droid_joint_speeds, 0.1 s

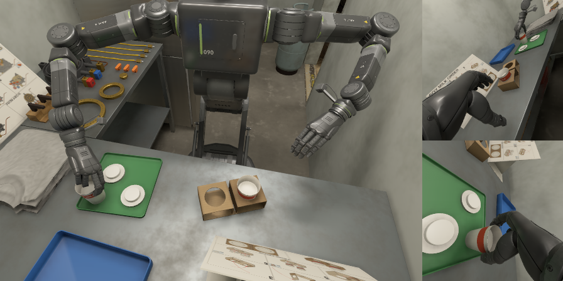R joints 72 69 -90 93 89 -31 -45, 522 -363 85, 34 -21 -92, 53 85 0, 69, tips 15 4 125, 24 86 126, 6 90 126, -10 41 66, -21 39 60. L joints 105 107 -125 127 -57 24 123, 328 308 154, 29 -28 -91, -65 65 -41, 89, tips 15 5 124, 21 -99 125, 4 -99 125, -13 -99 122, -27 -96 106. Torso joints 340. Base. Camera 851 85 763, -64 -10 -76, -15 99 0

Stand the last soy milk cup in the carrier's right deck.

[0.00, 0.00, 0.00, 0.00, 0.00, 0.00, 0.00, 0.28, 0.000, 0.024, 0.000, 0.000, 0.011, 0.000, 0.000, 0.000, 0.000, 0.000, 0.000, 0.000, 0.000, 0.000, 0.000, 0.00, 0.00, 0.00, 0.00, 0.00, 0.00, 0.00, 0.07, 0.000, 0.000, 0.000, 0.000, 0.000, 0.000, 0.000, 0.000, 0.000, 0.000, 0.000, 0.000, 0.000, 0.000, 0.000, 0.000, 0.000, 0.000, 0.00]
